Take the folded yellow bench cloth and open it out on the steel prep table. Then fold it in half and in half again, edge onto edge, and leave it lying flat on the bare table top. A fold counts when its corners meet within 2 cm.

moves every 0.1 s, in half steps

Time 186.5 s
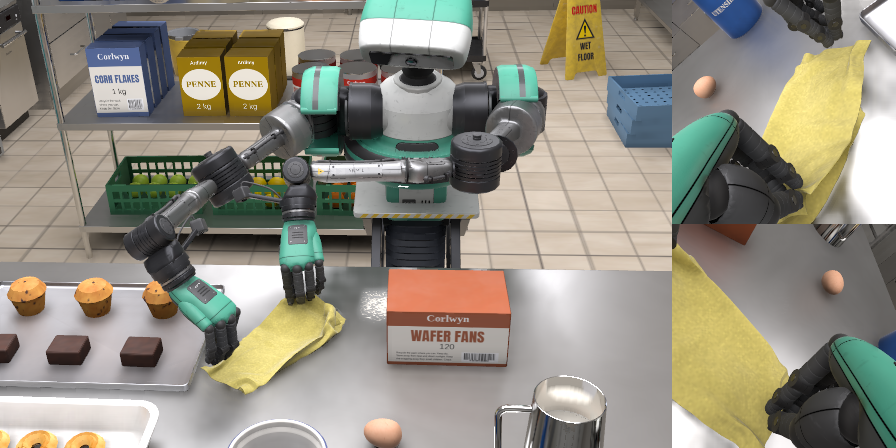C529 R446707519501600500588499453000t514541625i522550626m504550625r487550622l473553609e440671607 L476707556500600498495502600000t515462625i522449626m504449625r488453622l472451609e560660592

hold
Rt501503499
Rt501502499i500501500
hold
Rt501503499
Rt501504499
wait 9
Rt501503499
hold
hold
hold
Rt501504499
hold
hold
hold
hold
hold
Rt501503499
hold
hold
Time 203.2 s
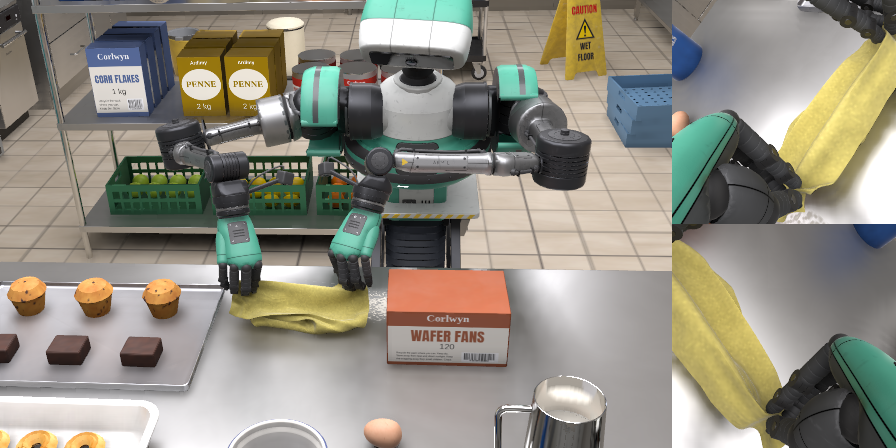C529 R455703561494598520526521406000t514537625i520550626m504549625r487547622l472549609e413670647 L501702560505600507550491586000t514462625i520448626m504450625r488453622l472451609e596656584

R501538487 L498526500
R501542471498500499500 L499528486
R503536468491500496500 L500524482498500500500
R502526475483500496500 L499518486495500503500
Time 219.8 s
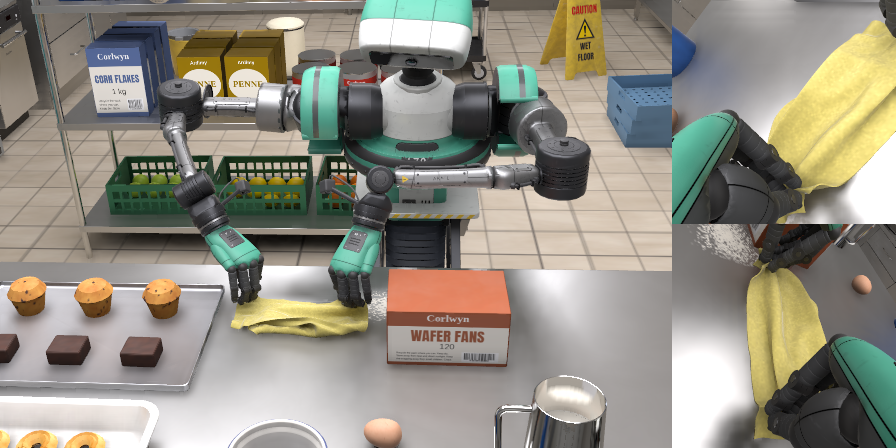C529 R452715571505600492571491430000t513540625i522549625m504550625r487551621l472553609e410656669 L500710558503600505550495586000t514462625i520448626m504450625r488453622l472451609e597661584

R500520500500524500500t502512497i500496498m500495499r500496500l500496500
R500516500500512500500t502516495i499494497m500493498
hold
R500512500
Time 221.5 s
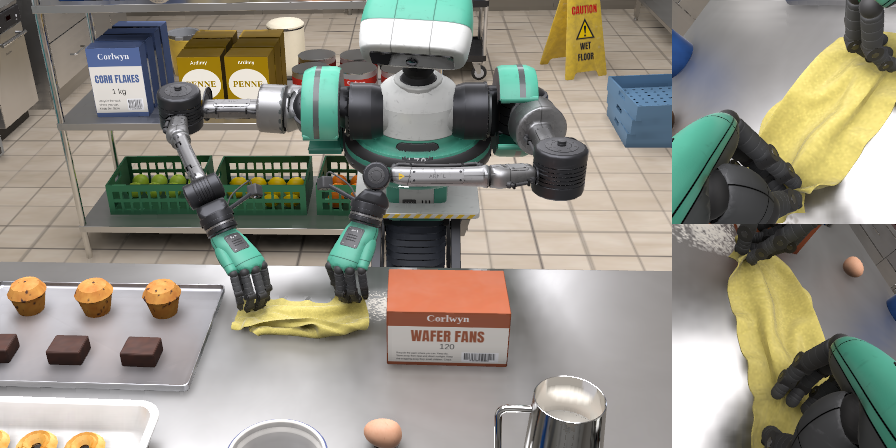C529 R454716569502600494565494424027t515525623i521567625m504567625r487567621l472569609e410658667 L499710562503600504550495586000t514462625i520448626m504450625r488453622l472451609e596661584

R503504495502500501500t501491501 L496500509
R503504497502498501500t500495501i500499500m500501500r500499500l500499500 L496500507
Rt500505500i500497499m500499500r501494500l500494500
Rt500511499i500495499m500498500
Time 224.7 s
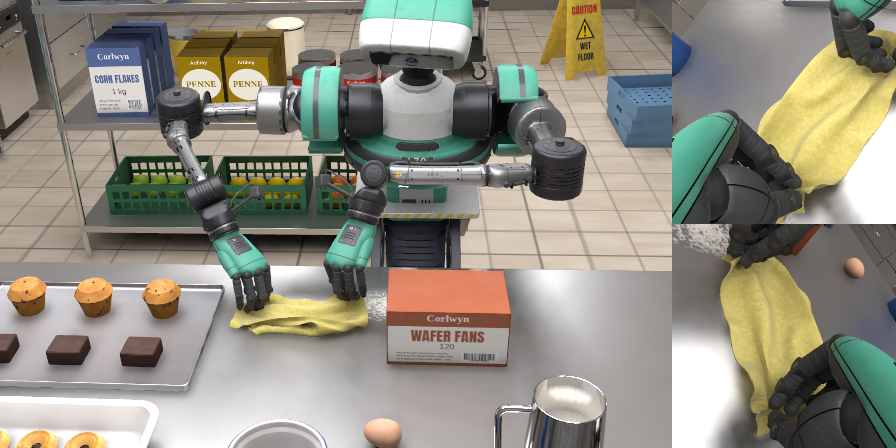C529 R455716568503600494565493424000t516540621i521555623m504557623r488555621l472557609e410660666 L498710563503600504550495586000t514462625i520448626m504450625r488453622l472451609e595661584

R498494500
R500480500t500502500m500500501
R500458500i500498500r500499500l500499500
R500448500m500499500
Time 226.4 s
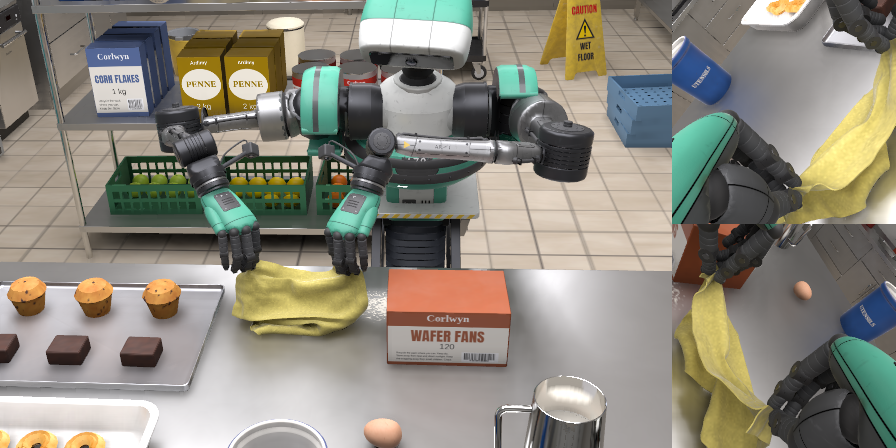C529 R454687557506599491559489420000t515542622i521554625m504552624r488550621l472551609e411666656 L498688554497600495550506586000t514462625i520448626m504450625r488453622l472451609e597652585

R496424451495508497500t501505499 L502420458489500507500
R495426448493510496500 L503422452487500507500
R496430443490510494500i500493498 L501426446485500508500
R495434439488508493500t501505498r500499500l500499500 L502430440484500510500e499476504
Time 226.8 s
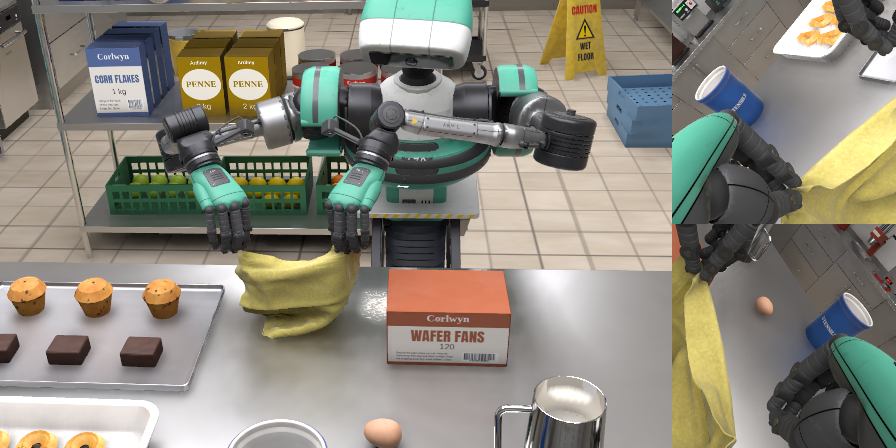C529 R453671546509599486553483417000t515543622i521552625m504552624r488549621l472551609e415670641 L499672543492599486550516585000t514462625i520448626m504450625r488453622l472451609e597647586

R494438435485508491500m500499499 L501436438484500510500
R494446435484508492500t501506498 L503442435486500510500
R496468458488506495500r500503500l501502500 L500464459491500506500
R499488486m500499500l501503500
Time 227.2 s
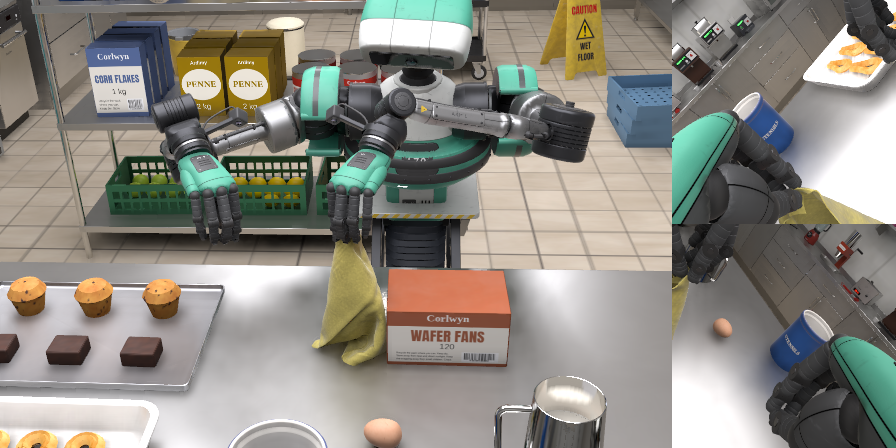C529 R452660534514596476548473417000t515543622i522552625m504551624r488548621l472550609e420670630 L499660531486596477549526583000t514462625i520448626m504450625r488453622l472451609e596644586

R500498500 L500498500
Rt501505498i499495498 L500498502498500500500
Rt501498501i499498500m500500501
hold
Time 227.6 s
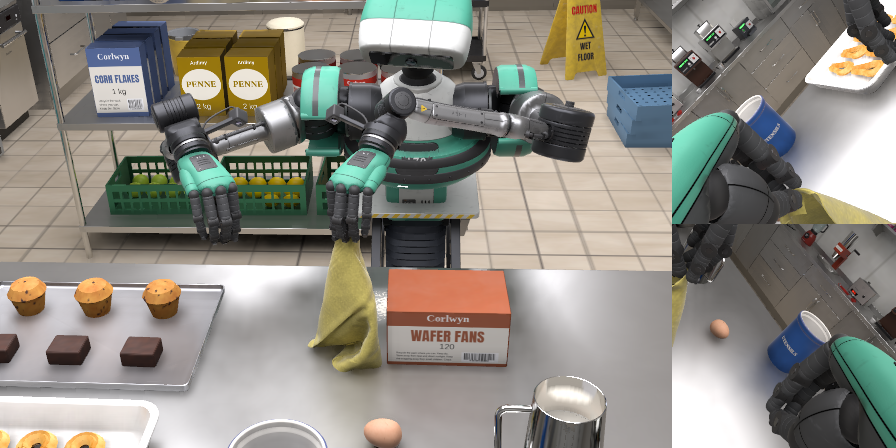C529 R452660534514596475547472417000t515543623i521552625m504551624r488551621l473553609e420670631 L499660531486596476549528583000t514462625i520448626m504450625r488453622l472451609e596644586

Ri500498499
Rt501501500i500497499
Rm500499500
hold
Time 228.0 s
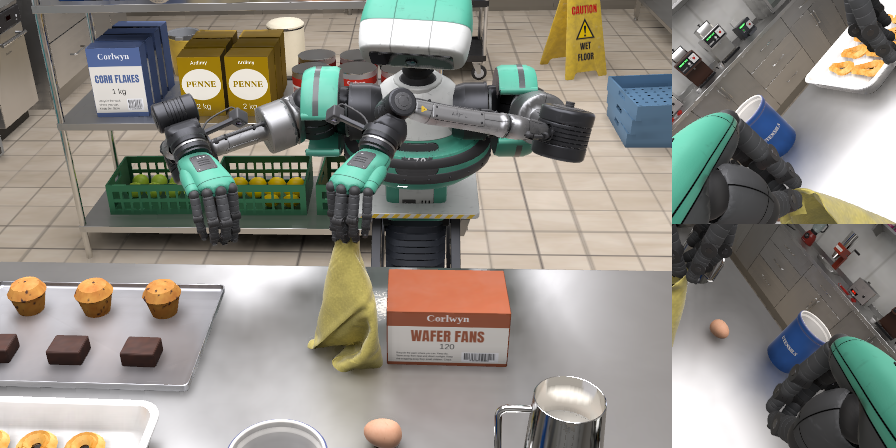C529 R452660534514596475547472417000t515541624i521551625m504552625r488551621l473553609e420670631 L499660531486596476549528583000t514462625i520448626m504450625r488453622l472451609e596644586

hold
Rt501502499
Ri500497499
hold
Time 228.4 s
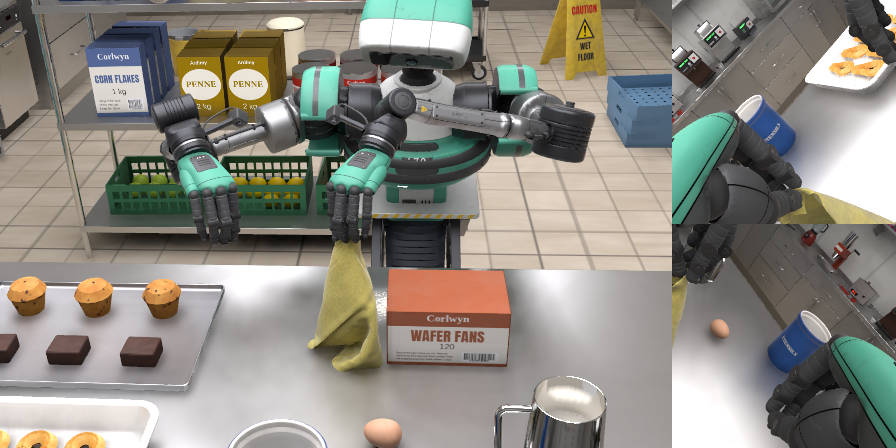C529 R452660534514596475547472417000t515541623i521551626m504551625r488551621l473553609e420670631 L499660531486596476549528583000t514462625i520448626m504450625r488453622l472451609e596644586

hold
hold
hold
hold
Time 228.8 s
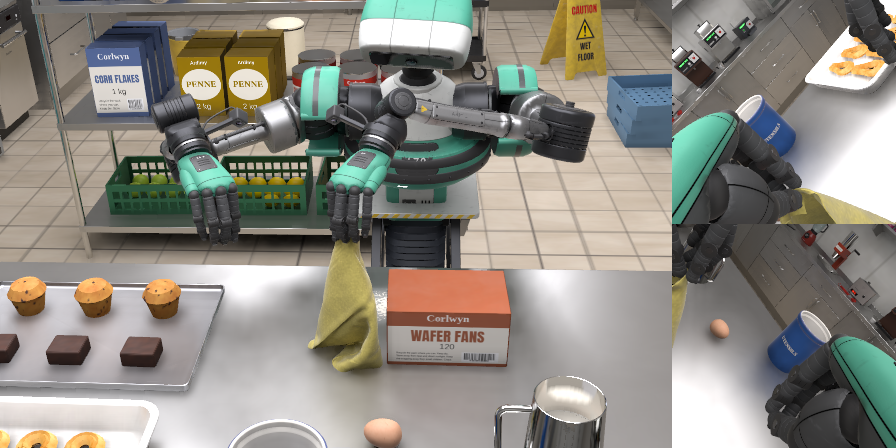C529 R452660534514596475547472417000t515541623i521551625m504551625r488551621l473553609e420670631 L499660531486596476549528583000t514462625i520448626m504450625r488453622l472451609e596644586

hold
hold
hold
hold
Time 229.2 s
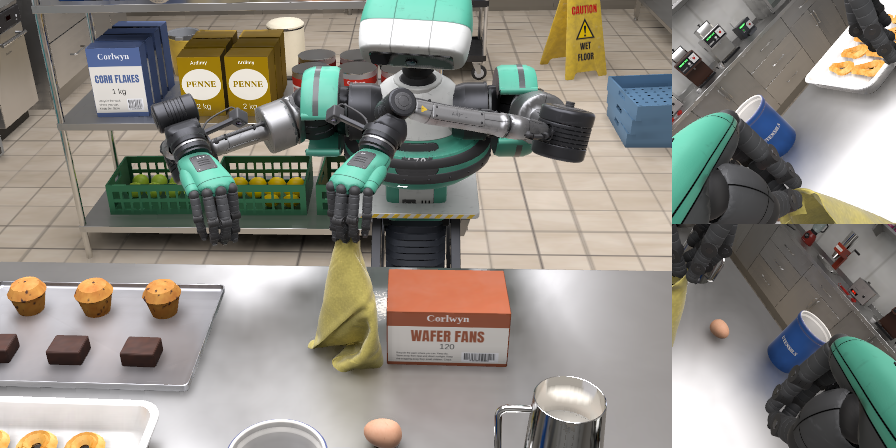C529 R452660534514596475547472417000t515541623i521551625m504551625r488551621l473553609e420670631 L499660531486596476549528583000t514462625i520448626m504450625r488453622l472451609e596644586

hold
hold
hold
hold
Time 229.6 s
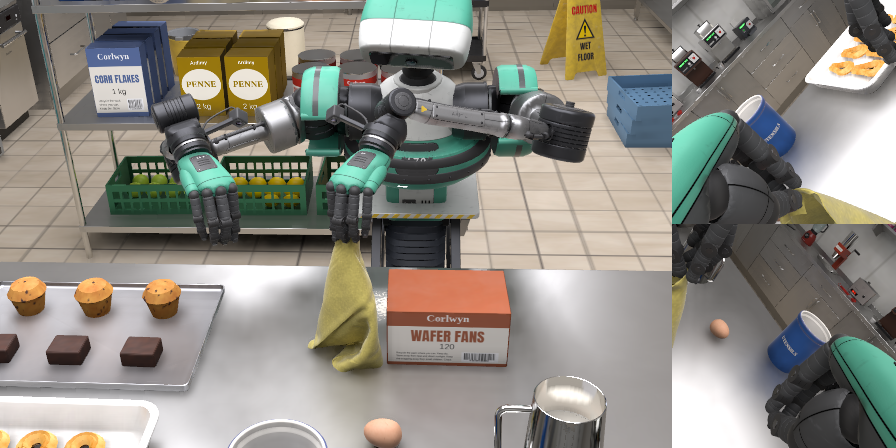C529 R452660534514596475547472417000t515541623i521551625m504551625r488551621l473553609e420670631 L499660531486596476549528583000t514462625i520448626m504450625r488453622l472451609e596644586

hold
R499500502 L500496500
R494502516502504500500t501500500i499500500m500502500r499502501l499502501 L498484499498498500500
R485506532502508501500t500493501i500509501m500509501r499509501l499508501 L495468495495498503500
R477512551504512501500t500486501i500515501m500513500r500513500l499515501 L490450492491496504500
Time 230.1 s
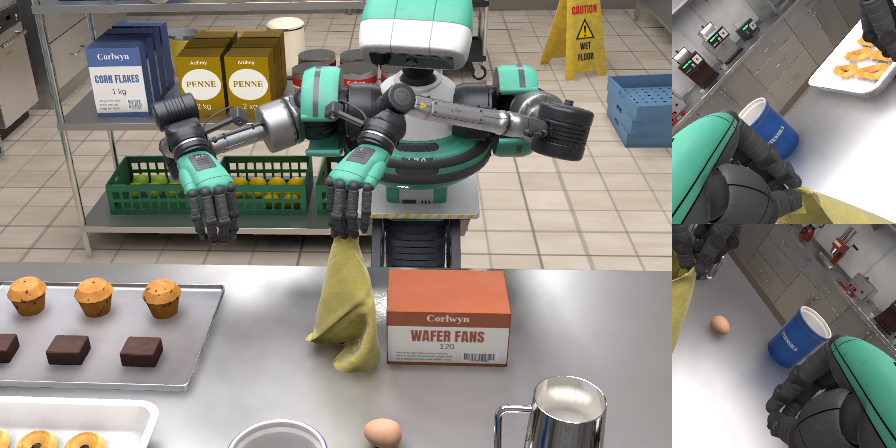C529 R451661537513596476545473415000t515539623i521552626m504553625r487553622l472555610e418670634 L498657530485596475548529583000t514462625i520448626m504450625r488453622l472451609e595643586

R470516563504516501500t500485501i500514500m500513500r500517500l500514500 L487440491489494505500
R467518568504518501500i500512499m500511499r500512500l501508499 L487434489489494507500
R468518570507518502500m500507500l501506499 L488434486487494507500
R469518567507518502500 L484436485487492507500e476470512
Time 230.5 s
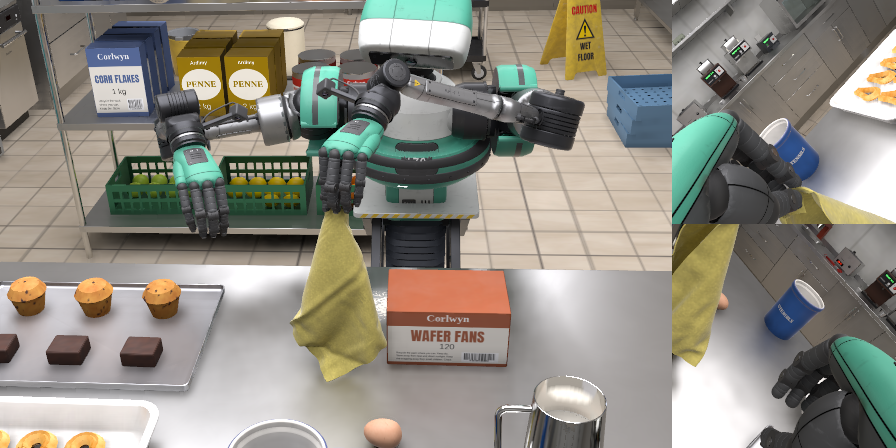C529 R444665551508597478534476409028t515525624i521568625m504568625r487570622l473568609e411666652 L495643527482592466543538582000t514462625i520448626m504450625r488453622l472451609e591638588

R469518567506516501500 L479440481485490508500
R470516569506516501500 L470446477483486506500
R469516567506518501500e514426598 L465456474485484506500
R472514554506514501500 L468466477487486505500e451476520
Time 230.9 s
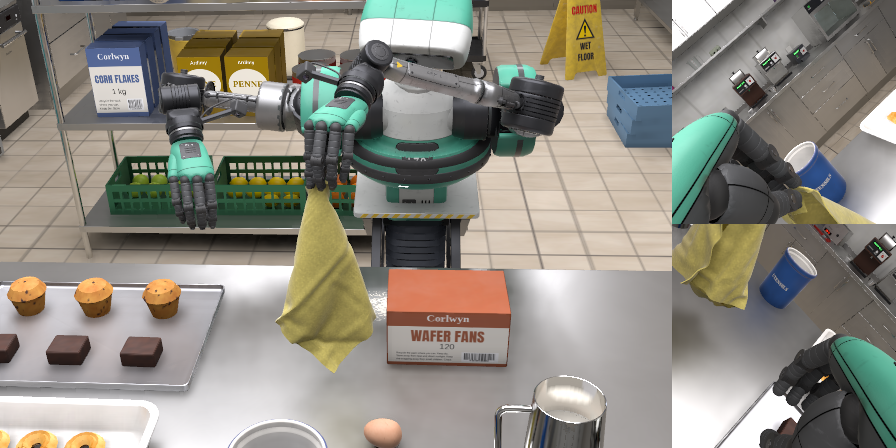C529 R438669565504598481522481404030t515524624i521569625m504569625r487570622l473571609e411650675 L490632522482588455533548581000t514462625i520448626m504449625r488453622l472451609e581633591

R480510538504510501500 L477476481489490505500e465474519
R490506519 L489488488e484484512
L497494495
L501500498498498500500
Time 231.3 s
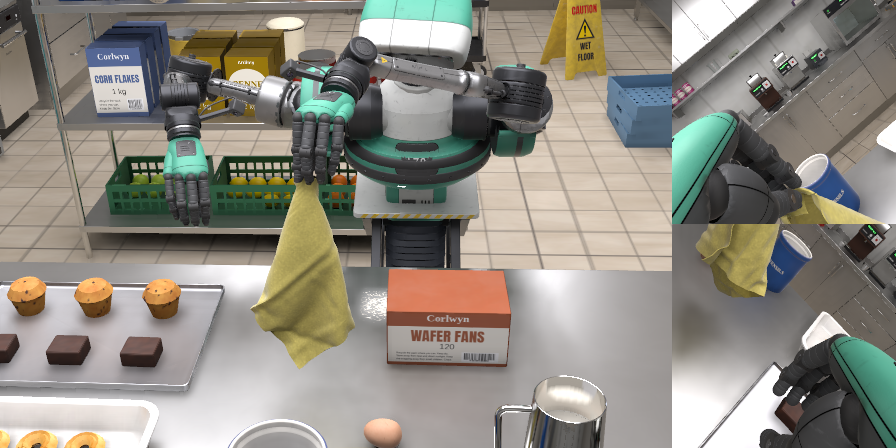C529 R435670570503598483518482403030t515524624i521569625m504569625r487570622l473571609e413646682 L486628519482585450529553580000t514462625i520448626m504449625r488453622l472451609e576629594

R502498500
L500500502500500500500
hold
hold
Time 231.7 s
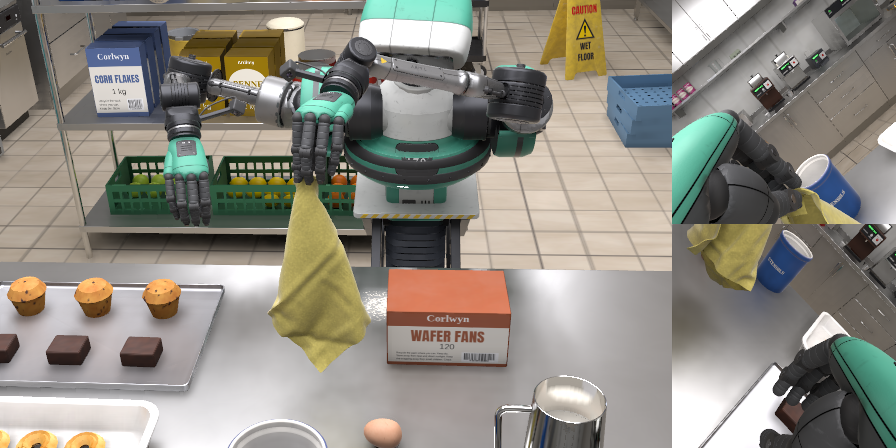C529 R435670570503598483518483403030t515524624i521569625m504569625r487570622l473571609e413646682 L486628519482585450528553580000t514462625i520448626m504449625r488453622l472451609e576629594

hold
hold
hold
hold
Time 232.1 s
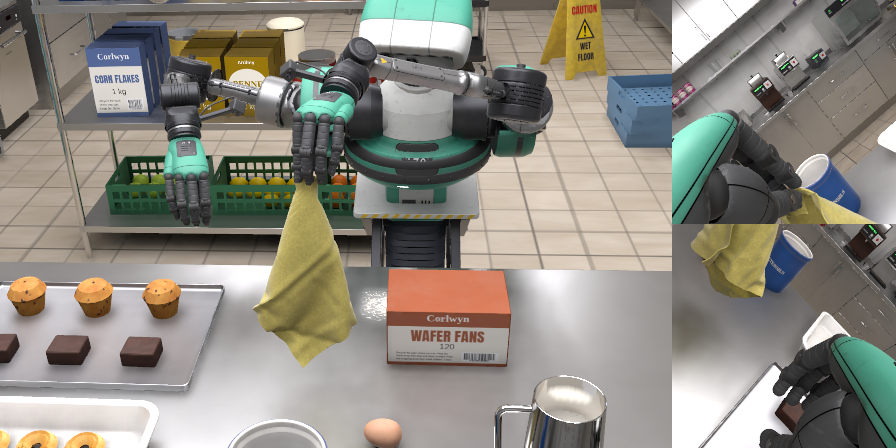C529 R435670570503598483518483403030t515524624i521569625m504569625r487570622l473571609e413646682 L486628519482585450528553580000t514462625i520448626m504449625r488453622l472451609e576629594

hold
hold
hold
hold
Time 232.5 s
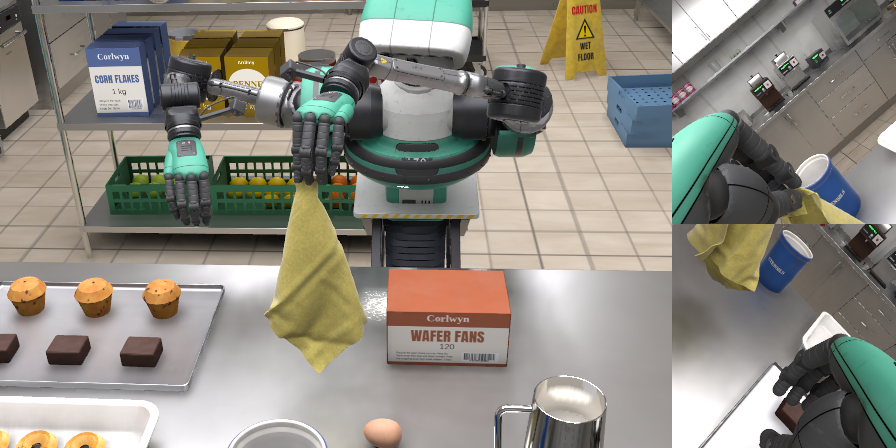C529 R435670570503598483518483403030t515524624i521569625m504569625r487570622l473571609e413646682 L486628519482585450528553580000t514462625i520448626m504449625r488453622l472451609e576629594

hold
hold
hold
hold
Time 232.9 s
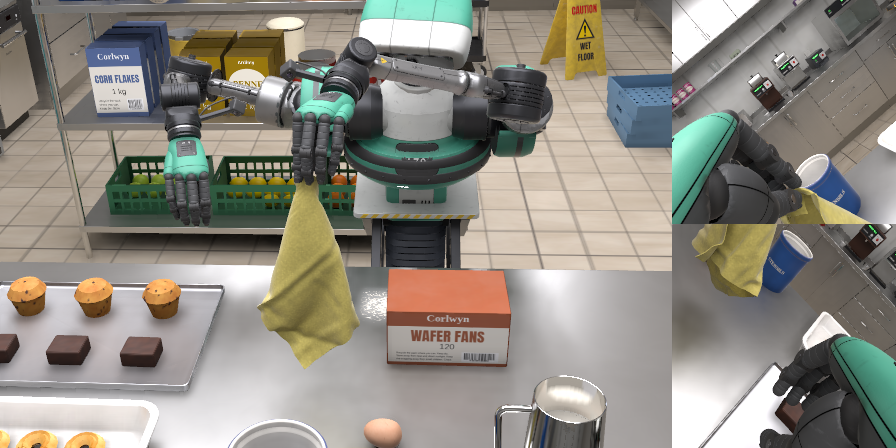C529 R435670570503598483518483403030t515524624i521569625m504569625r487570622l473571609e413646682 L486628519482585450528553580000t514462625i520448626m504449625r488453622l472451609e576629594

hold
hold
hold
hold
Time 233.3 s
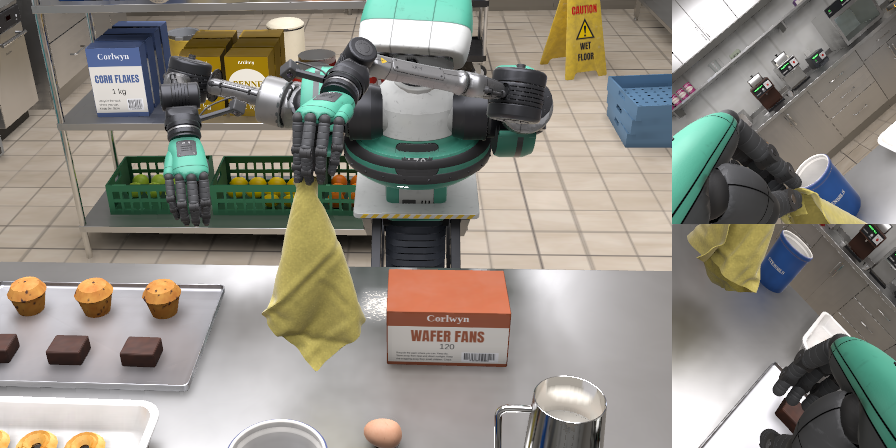C529 R435670570503598483518483403030t515524624i521569625m504569625r487570622l473571609e413646682 L486628519482585450528553580000t514462625i520448626m504449625r488453622l472451609e576629594

hold
hold
hold
hold
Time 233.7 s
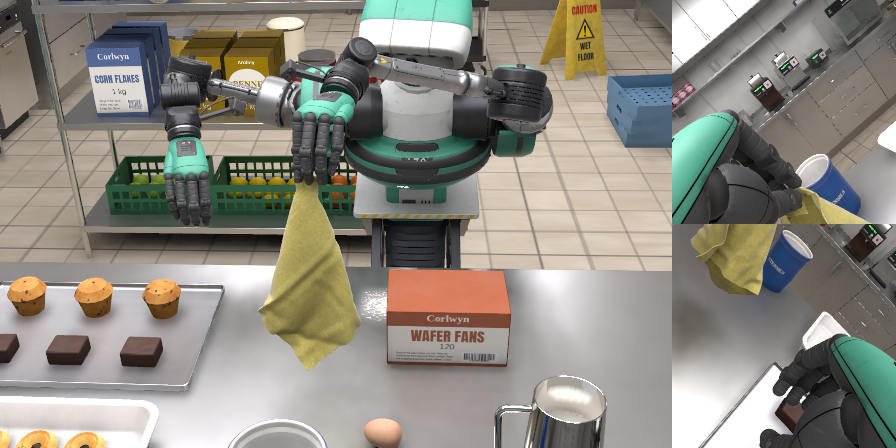C529 R435670570503598483518483403030t515524624i521569625m504569625r487570622l473571609e413646682 L486628519482585450528553580000t514462625i520448626m504449625r488453622l472451609e576629594

hold
hold
hold
hold
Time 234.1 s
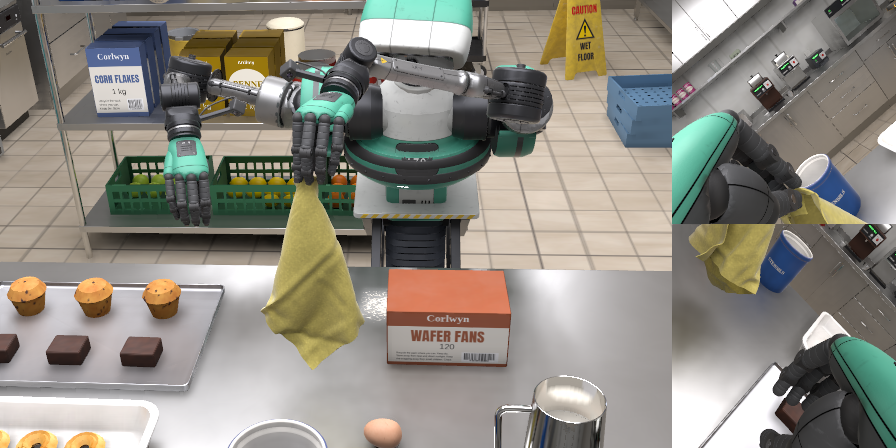C529 R435670570503598483518483403030t515524624i521569625m504569625r487570622l473571609e413646682 L486628519482585450528553580000t514462625i520448626m504449625r488453622l472451609e576629594

hold
hold
hold
hold
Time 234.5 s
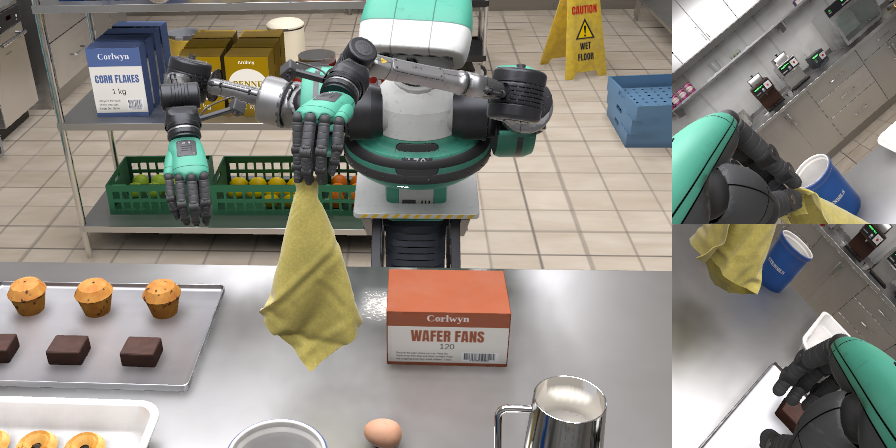C529 R435670570503598483518483403030t515524624i521569625m504569625r487570622l473571609e413646682 L486628519482585450528553580000t514462625i520448626m504449625r488453622l472451609e576629594

hold
hold
hold
hold
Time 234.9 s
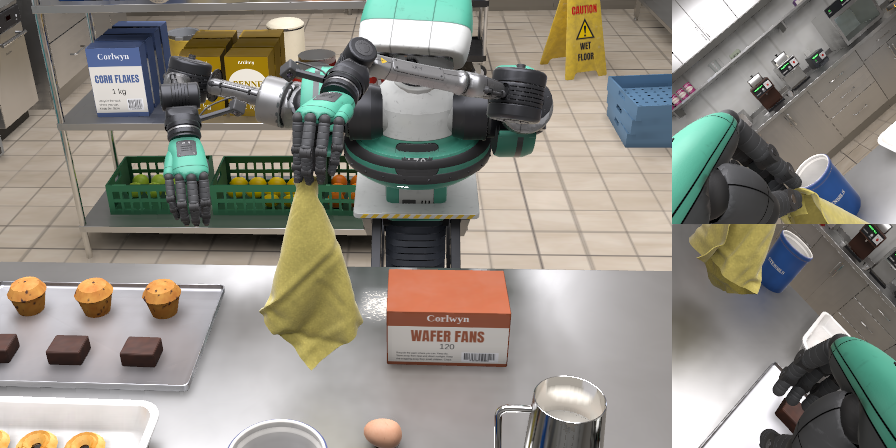C529 R435670570503598483518483403030t515524624i521569625m504569625r487570622l473571609e413646682 L486628519482585450528553580000t514462625i520448626m504449625r488453622l472451609e576629594

hold
hold
hold
hold
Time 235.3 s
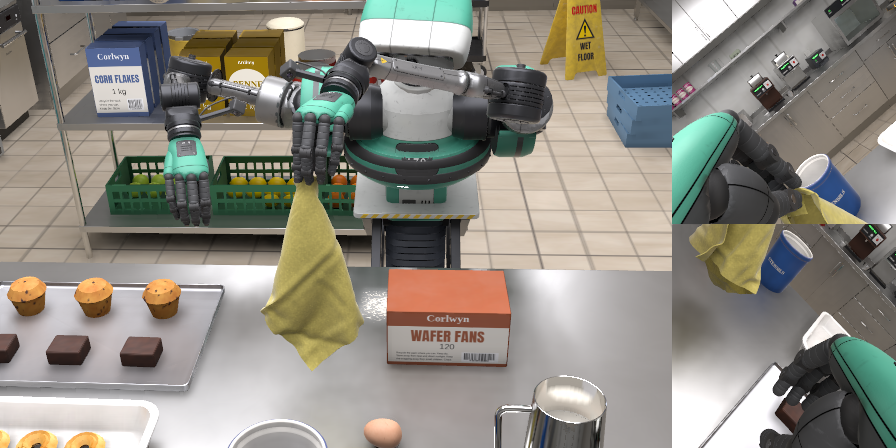C529 R435670570503598483518483403030t515524624i521569625m504569625r487570622l473571609e413646682 L486628519482585450528553580000t514462625i520448626m504449625r488453622l472451609e576629594

hold
hold
hold
hold
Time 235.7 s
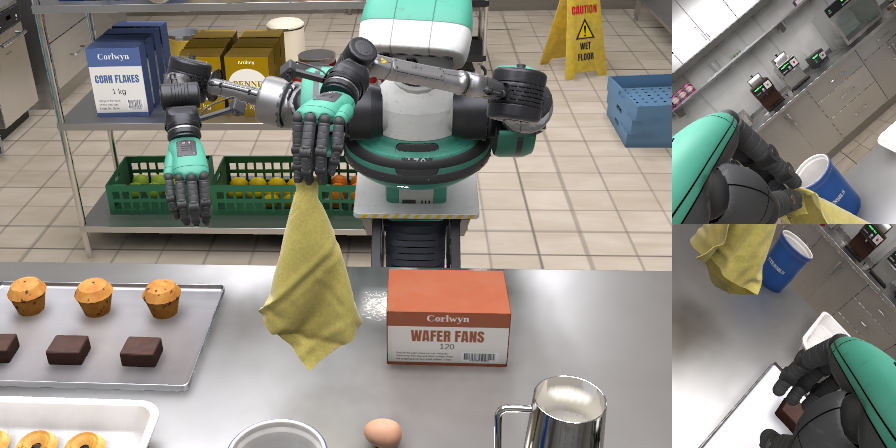C529 R435670570503598483518483403030t515524624i521569625m504569625r487570622l473571609e413646682 L486628519482585450528553580000t514462625i520448626m504449625r488453622l472451609e576629594

hold
hold
hold
hold
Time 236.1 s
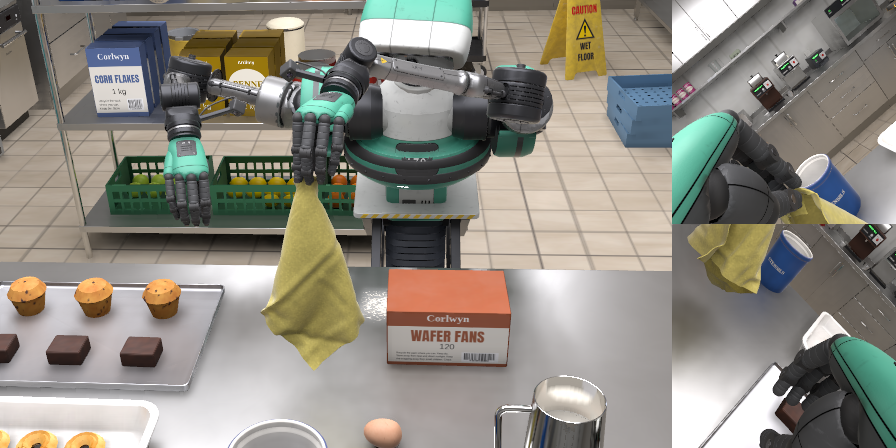C529 R435670570503598483518483403030t515524624i521569625m504569625r487570622l473571609e413646682 L486628519482585450528553580000t514462625i520448626m504449625r488453622l472451609e576629594

hold
hold
hold
hold
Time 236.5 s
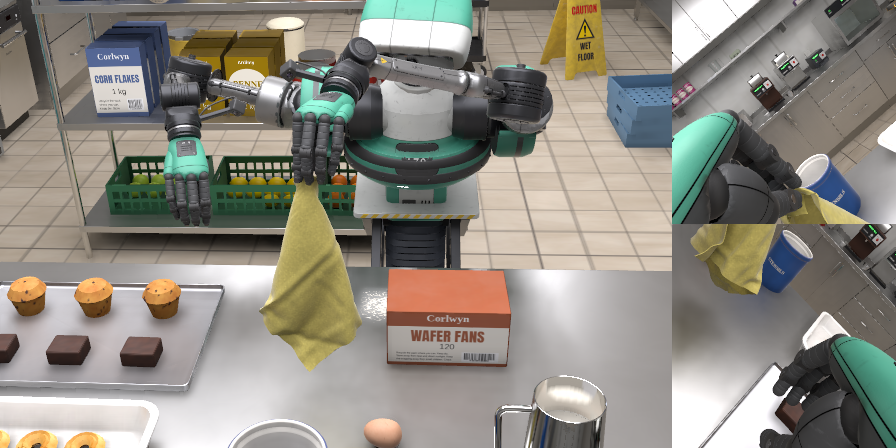C529 R435670570503598483518483403030t515524624i521569625m504569625r487570622l473571609e413646682 L486628519482585450528553580000t514462625i520448626m504449625r488453622l472451609e576629594

hold
hold
hold
hold
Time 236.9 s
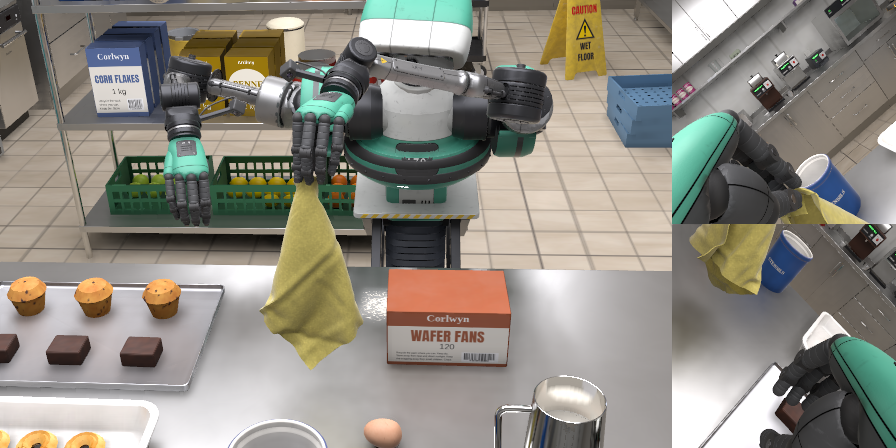C529 R435670570503598483518483403030t515524624i521569625m504569625r487570622l473571609e413646682 L486628519482585450528553580000t514462625i520448626m504449625r488453622l472451609e576629594

hold
hold
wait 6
R502496485502500491500t500498500i500502500m500502500r500502500l500502500
R504494466504500483500t500492500i500507500m500508500r500507500l500508500
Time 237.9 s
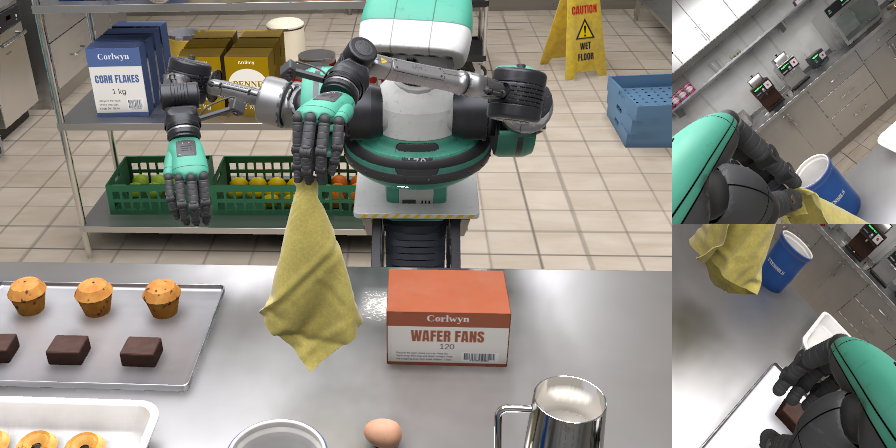C529 R435670569505598483518483403031t515524624i521570625m504569625r487570622l473572609e413647680 L486628519482585450528553580000t514462625i520448626m504449625r488453622l472451609e576629594

R507490445506500476500t500487500i500513500m500513500r500512500l500510500
R510490434509500469500t500485500i500515500m500515500r500513500l500513500 L500500498
R511488429510500465500r500510499
R511488429508500465500
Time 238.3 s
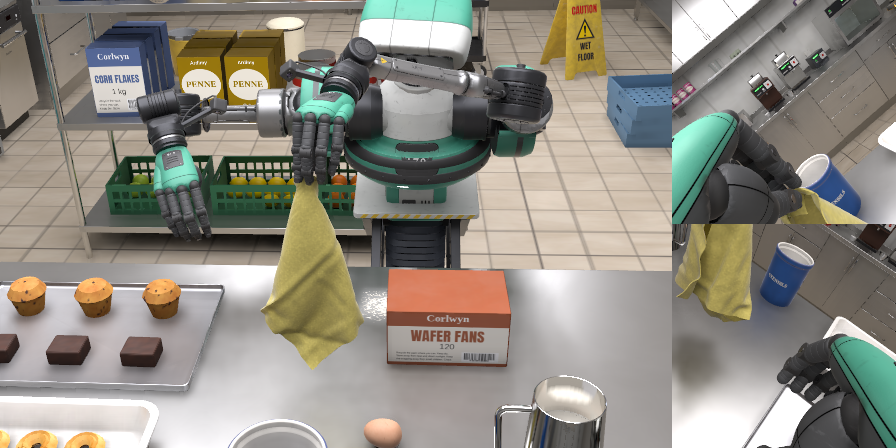C529 R438668556527596490515485402061t515510625i521585625m504585625r487584622l473586609e410662660 L486628519482585450528553580000t514462625i520448626m504449625r488453622l472451609e576629594

R511488429508500465500
R513488429508500465500l500501500
R513488429508500467500
R514490431508502467500l500501500
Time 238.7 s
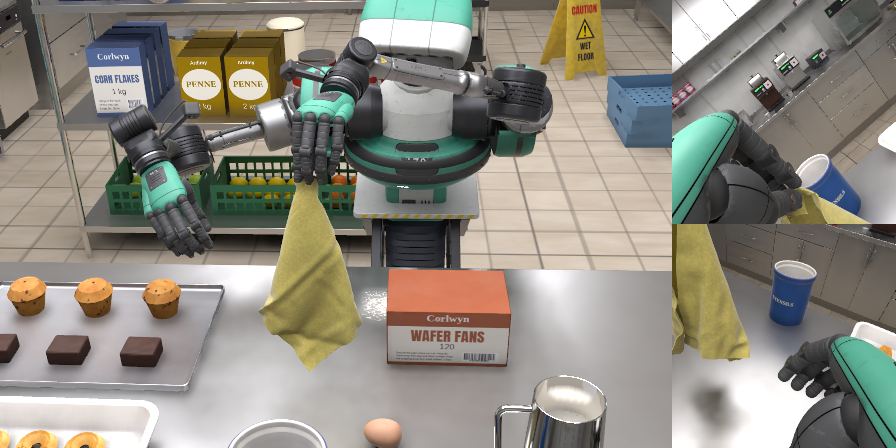C529 R440665543549587495512487401064t515508624i521586625m504586625r487586621l472587609e416671638 L486628519482585450528553580000t514462625i520448626m504449625r488453622l472451609e576629594

R514490431508502465500l500501500
R512490433508500465500
R516496440508500467500
R523504449509502469500
